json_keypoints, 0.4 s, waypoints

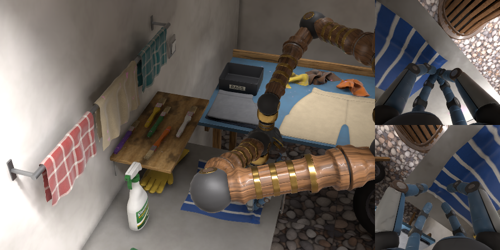R 460 -220 985, 0 0 -100, 100 0 0, 55, tips 0 -46 179, 45 0 179, 0 28 178, -34 0 182. L 448 19 986, 0 0 -100, -100 0 0, 0, tips 0 9 179, 19 1 177, 4 -8 178, -11 -3 180. Base. Camera 279 1205 2206, 27 -76 -59, -95 -32 -1
{"right": {"points": [460.4, -219.8, 1105.5, 422.7, -219.9, 985.5, 497.8, -219.7, 985.4], "thumb": [0.0, -46.4, 178.9], "index": [45.4, 0.0, 179.0], "middle": [0.0, 28.3, 178.2], "ring": [-34.1, -0.4, 182.1]}, "left": {"points": [448.7, 18.7, 1105.9, 438.4, 18.8, 985.9, 458.4, 18.8, 985.8], "thumb": [0.0, 8.7, 179.0], "index": [18.6, 1.0, 177.0], "middle": [4.3, -7.8, 178.3], "ring": [-11.0, -2.8, 180.3]}, "base": [0.0, 0.0, 0.000]}

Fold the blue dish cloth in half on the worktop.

{"right": {"points": [460.9, -219.8, 1105.0, 418.2, -220.7, 985.0, 503.7, -220.1, 985.1], "thumb": [0.0, -47.1, 178.9], "index": [31.1, 0.0, 175.0], "middle": [0.0, 39.1, 178.1], "ring": [-43.3, -0.4, 180.6]}, "left": {"points": [448.1, 19.1, 1105.9, 437.8, 18.6, 985.9, 457.8, 18.4, 985.8], "thumb": [0.0, 5.3, 177.0], "index": [16.6, -1.0, 177.0], "middle": [1.7, -2.8, 175.9], "ring": [-5.1, -2.1, 176.6]}, "base": [0.0, 0.1, 0.000]}
